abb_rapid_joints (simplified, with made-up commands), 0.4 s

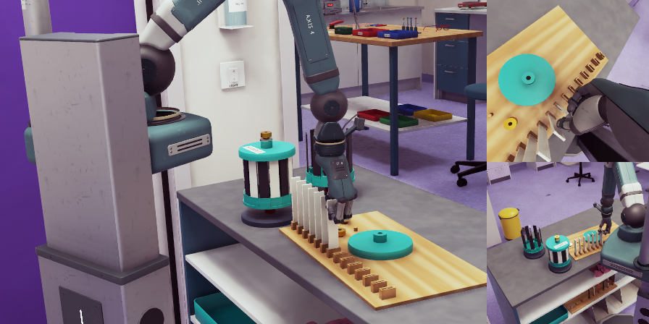R joints 45 40 128 13 74, 342 -233 115, 29 53 -80, -39 -70 -60, 5, tips 15 38 125, 21 56 98, 4 59 103. Torso joints 767. Base. Camera -900 -1119 628, 71 65 -25, 66 -75 -6
MoveAbsJ [45.4,39.7,127.7,12.7,73.9], v10, fine, tool0;
g_MoveTo 4.6;
Set_thumb [14.9,37.6,124.8];
Set_index [21.4,55.5,98.0];
Set_middle [4.3,58.9,103.2];
Set_torso [767.2];
Set_base [0.0,0.0,0.0];

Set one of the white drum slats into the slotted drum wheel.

g_MoveTo 0.0;
Set_thumb [17.4,53.5,118.5];
Set_index [21.5,55.7,97.9];
Set_middle [4.3,59.1,103.3];
Set_base [-0.1,0.0,0.0];
